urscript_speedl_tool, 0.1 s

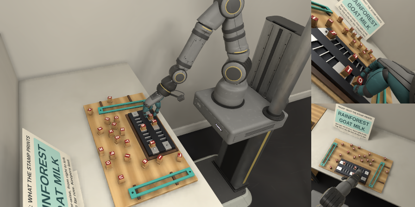R 10 701 777, -4 100 1, -94 -4 -35, 15, tips 13 20 104, 13 59 105, 5 37 61. Base. Camera 754, 3 63 77, 100 -5 0

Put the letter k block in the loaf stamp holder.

speedl(in_tool([0.006, 0.057, -0.068, 0.00, 0.00, 0.00]), a=5)
rq_move(206)
set_thumb([0.000, 0.000, 0.000])
set_index([0.000, 0.000, 0.000])
set_middle([0.000, -0.002, 0.012])
set_base([0.000, 0.000, 0.00])
